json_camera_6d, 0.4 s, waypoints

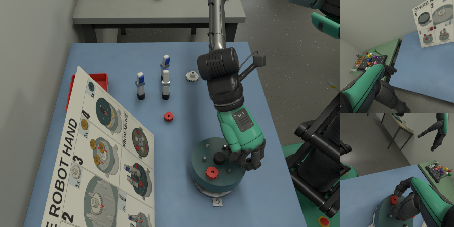R 156 89 663, -3 61 79, 57 66 -49, 32, tips 15 24 124, 23 71 125, 6 71 125, -10 41 62, -21 39 56. L 333 222 400, -2 62 78, 75 -51 42, 96, tips 15 12 123, 21 -106 124, 4 -106 125, -12 -107 122, -28 -104 102. Base. Camera 686, 2 -62 -78
{"right": {"position": [0.156, 0.089, 0.663], "rotation": [0.823, -0.434, 0.368, 0.568, 0.660, -0.492], "gripper": 0.032, "thumb": [0.015, 0.024, 0.124], "index": [0.023, 0.071, 0.125], "middle": [0.006, 0.071, 0.125], "ring": [-0.010, 0.041, 0.062], "little": [-0.021, 0.039, 0.056]}, "left": {"position": [0.333, 0.222, 0.400], "rotation": [-0.662, -0.594, 0.457, 0.749, -0.509, 0.424], "gripper": 0.096, "thumb": [0.015, 0.012, 0.123], "index": [0.021, -0.106, 0.124], "middle": [0.004, -0.106, 0.125], "ring": [-0.012, -0.107, 0.122], "little": [-0.028, -0.104, 0.102]}, "base": [0.000, 0.000, 0.000]}

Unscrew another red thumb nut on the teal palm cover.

{"right": {"position": [0.158, 0.088, 0.662], "rotation": [0.995, 0.088, -0.049, -0.100, 0.778, -0.621], "gripper": 0.031, "thumb": [0.015, 0.023, 0.124], "index": [0.023, 0.071, 0.125], "middle": [0.006, 0.070, 0.126], "ring": [-0.010, 0.041, 0.065], "little": [-0.021, 0.039, 0.059]}, "left": {"position": [0.333, 0.223, 0.400], "rotation": [-0.662, -0.594, 0.457, 0.749, -0.509, 0.425], "gripper": 0.096, "thumb": [0.015, 0.012, 0.123], "index": [0.021, -0.106, 0.124], "middle": [0.004, -0.106, 0.125], "ring": [-0.012, -0.107, 0.122], "little": [-0.028, -0.104, 0.102]}, "base": [0.000, 0.000, 0.000]}
